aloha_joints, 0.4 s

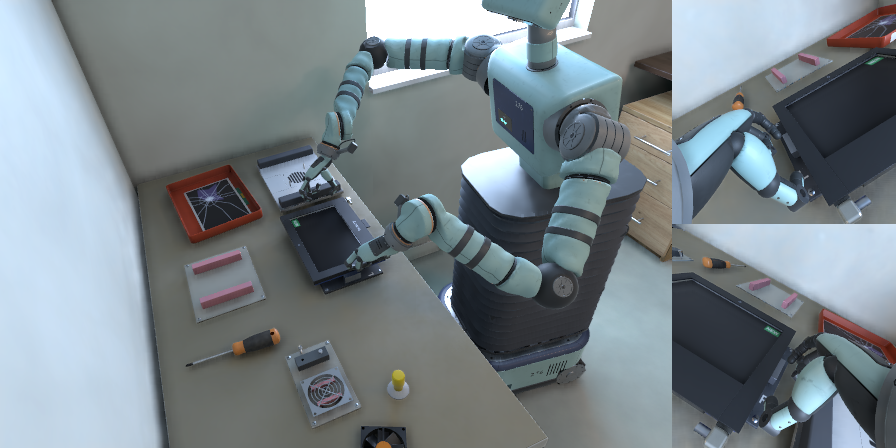R joints 94 55 -92 94 73 -38 85, 614 -82 45, -6 37 -93, 99 16 0, 33, tips 13 8 92, 12 71 92, 5 36 62. L joints 38 41 -15 112 65 -94 83, 567 199 45, 6 -36 -93, -99 -16 0, 33, tips 13 -8 92, 13 -71 92, 5 -37 62. Torso joints 174. Base. Camera 747 937 797, -12 -76 -64, -97 23 -8
[0.668, 0.720, -0.254, 1.948, 1.137, -1.647, 1.440, 0.41, 0.013, -0.008, 0.092, 0.013, -0.071, 0.092, 0.005, -0.037, 0.062, 1.643, 0.963, -1.602, 1.637, 1.279, -0.662, 1.482, 0.41, 0.013, 0.008, 0.092, 0.012, 0.071, 0.092, 0.005, 0.036, 0.062, 0.174, 0.000, 0.000, 0.000]

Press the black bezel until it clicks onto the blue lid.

[0.774, 0.659, -0.313, 1.803, 1.083, -1.627, 1.404, 0.41, 0.013, -0.008, 0.092, 0.013, -0.070, 0.092, 0.005, -0.037, 0.062, 1.653, 0.826, -1.607, 1.466, 1.333, -0.667, 1.418, 0.41, 0.013, 0.008, 0.092, 0.012, 0.071, 0.092, 0.005, 0.037, 0.061, 0.174, 0.000, 0.000, 0.000]
